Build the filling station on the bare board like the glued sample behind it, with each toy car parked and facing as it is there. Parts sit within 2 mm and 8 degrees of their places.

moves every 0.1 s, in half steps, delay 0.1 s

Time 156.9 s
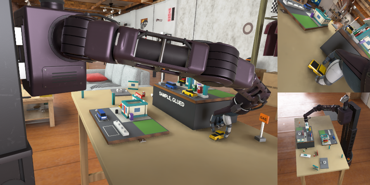C514 R578579421500600500450500587025t512513604i513566605m506536562r491534555l482534549e543512365

hold
hold
Rt500504500i500495500l501499501
hold
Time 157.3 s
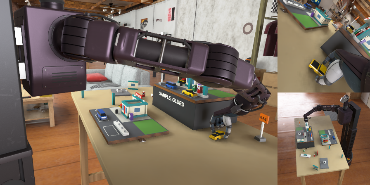C514 R578580421500600500450500587025t512513604i513565605m506536562r491534555l482533549e543512365

Rt500504500
Rt500504500i500496500
Rt500504500
Rt500504500i500496500
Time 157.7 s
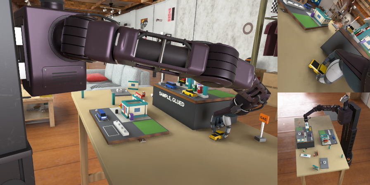C514 R578580421500600500450500587017t513518604i513560605m506536562r491534556l482533550e543512365

Rt500504500i500496500
Rt500502500i500498500
Rt501509498i501492498m500500499r500500498l500500499
Rt501515496i502485496m500500497l500500498
R498490501t501517495i502484495r500500497l501500498
R497472499t501518495i502482495m500500497l501500498
R493450499500498500500m500500497r500500498l501500498
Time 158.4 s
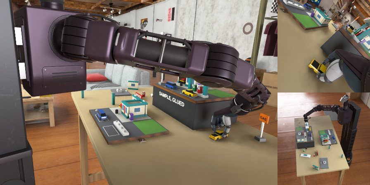C514 R578579421500600500450500587013t513521604i513557605m506537560r491534554l482533548e543512365

R484432500500496500500r500500498l500500498e503460477
R466422501500488500500m500500497r500500498l500500498e497452467
R443418500500480500500e499452462
R418428501500470500500m500500498r500500498l500501498e494458457
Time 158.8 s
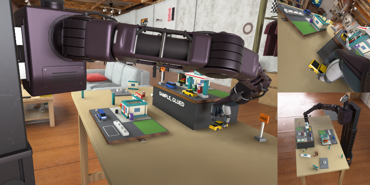C514 R575568421500600500448500585013t512521604i512557605m506537556r491533551l482533546e543505361

R400446502500462500500
R391462502501456502500m500501498r500501498
R386480503501454502500
R384490502499452503500
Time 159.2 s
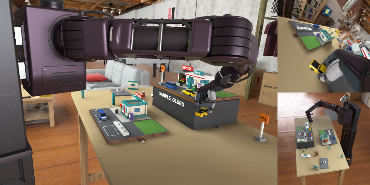C514 R558557421501600500430500571013t512521604i512557605m506537554r492534549l482534544e542498353

R384496502498452501500e499494498
R384498502500452500500r500501499l500501499e501492506
R382500503500454500500e503494514
R382500503501452502500e506498522
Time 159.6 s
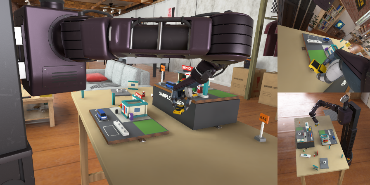C514 R537556422501600500411501546013t512521604i512557605m506538553r492534548l482534544e542497352

R382500503499452503500e508498534
R382500503499452503500
R385500504498454501500r500501499
R385504504500454500500
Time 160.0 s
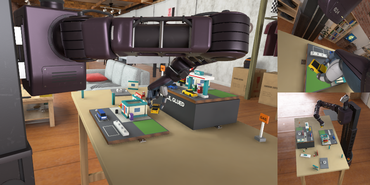C514 R514556422500600500401500516013t512521604i512557605m506538553r492535548l482535543e543496358

R385508504501454502500e506504579
R386518503501454502500e502506593
R393530501500454500500
R404544502500458500500
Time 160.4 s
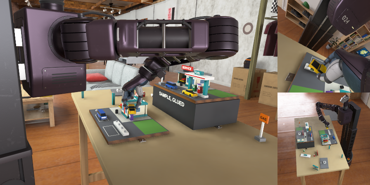C514 R493557423500600500401500485013t512521604i512557605m506538553r492536547l482535543e544497373

R422560501501466502500
R447560500501478502500
R472550500
R489532501500496500500
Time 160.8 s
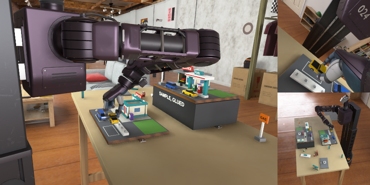C514 R477568423500600500407500462013t512521604i512557605m506538553r492536547l482535543e542504391

R496520500
R497512502
R497508502
R498504501
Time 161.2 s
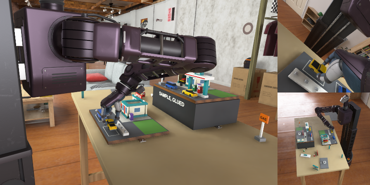C514 R476573423500600500408500461013t512521604i512557605m506538553r492536547l482535543e542508393

R498502501
R498502501
hold
Re499494503
